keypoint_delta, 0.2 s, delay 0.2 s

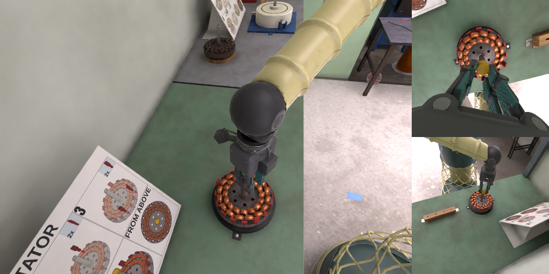R 60 485 266, 1 100 1, 75 -1 66, 24. Camera 640, -7 76 64, 100 9 0

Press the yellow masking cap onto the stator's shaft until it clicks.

R499497499483501485519500517
